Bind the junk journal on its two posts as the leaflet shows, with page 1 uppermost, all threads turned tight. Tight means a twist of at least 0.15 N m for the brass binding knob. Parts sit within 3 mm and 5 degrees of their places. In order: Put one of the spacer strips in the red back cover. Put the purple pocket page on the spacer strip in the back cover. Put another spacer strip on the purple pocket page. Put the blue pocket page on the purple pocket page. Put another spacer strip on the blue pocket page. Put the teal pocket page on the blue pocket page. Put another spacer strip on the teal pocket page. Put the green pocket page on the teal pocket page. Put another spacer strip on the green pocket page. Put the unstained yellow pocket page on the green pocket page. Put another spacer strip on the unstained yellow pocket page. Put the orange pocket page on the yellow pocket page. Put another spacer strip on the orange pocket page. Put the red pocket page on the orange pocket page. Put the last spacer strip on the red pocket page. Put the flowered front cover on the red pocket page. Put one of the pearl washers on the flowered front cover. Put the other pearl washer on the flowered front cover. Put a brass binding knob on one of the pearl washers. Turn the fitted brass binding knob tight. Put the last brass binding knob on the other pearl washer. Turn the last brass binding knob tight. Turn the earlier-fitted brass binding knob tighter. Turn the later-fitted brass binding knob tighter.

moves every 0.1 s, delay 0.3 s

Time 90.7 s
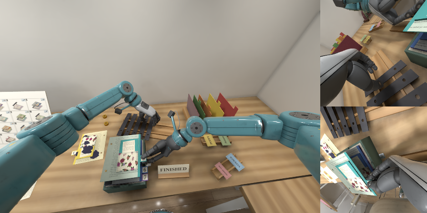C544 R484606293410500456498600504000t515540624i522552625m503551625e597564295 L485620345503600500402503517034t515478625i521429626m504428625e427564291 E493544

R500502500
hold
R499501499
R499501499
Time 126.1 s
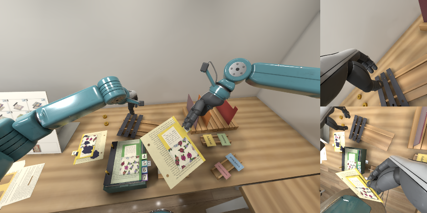C544 R519576305437524427491592538000t515540624i521552625m504552625e612534289 L466597349499600504496504400034t515478624i521429626m504428626e404561284 E493544

R473535502486516498500e483517513
R478533501491511499500e484516511
R485526500e487513508
R490518499
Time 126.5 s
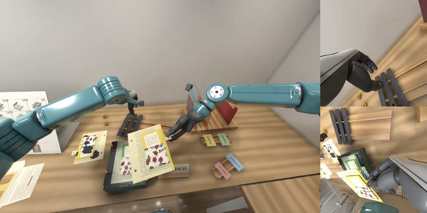C544 R505590306416508446504600509000t515540624i521552625m504552625e605540295 L466597349499600504496504400034t515478624i521429626m504428626e404561284 E493544

R495509499 L500500500
R499503500
hold
hold
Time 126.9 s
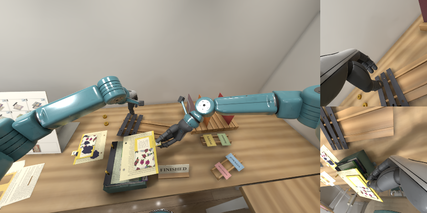C544 R497601307411504454505600500000t515540624i521552625m504552625e599546298 L466597349499600504496504400034t515478624i521429626m504428626e404560284 E493544

R495499499499501501500
R489499498499502502500
R484499498498502503500
R480500498498501504500
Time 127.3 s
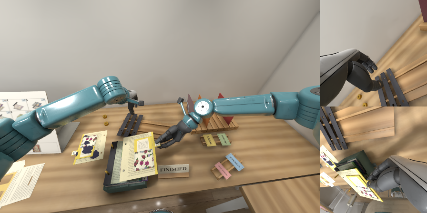C544 R497602307411505454505600500000t515540624i521552625m504552625e599546299 L466597349499600504496504400034t515478624i521429626m504428626e404561284 E493544

R479501498499501503500
R480501499
R484501499
R487501499
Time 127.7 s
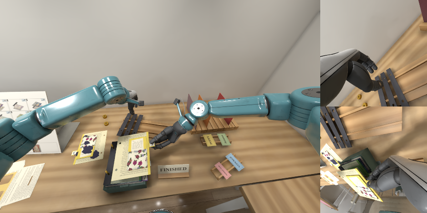C544 R491602306410500456501600498000t515540624i521552625m504552625e596549300 L466597349499600504496504400034t515478624i521429626m504428626e404561284 E493544

hold
R498500500i499492497m500497499
hold
hold
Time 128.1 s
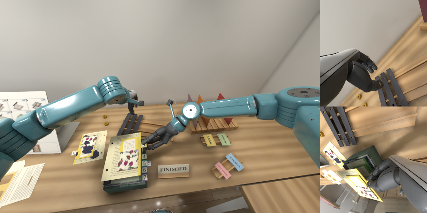C544 R483602305410499457500600498000t515540624i521552625m504552625e590550303 L466597349499600504496504400034t515478624i521429626m504428626e404561284 E493544

R500502500500499500500
R500503500
R500504500
R500504500
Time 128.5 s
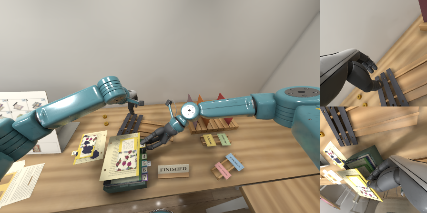C544 R483602305410499457500600498000t515540624i521552625m504552625e590550303 L466597349499600504496504400034t515478624i521429626m504428626e404561284 E493544

R500504500
R501502500
R500501501
R499501501
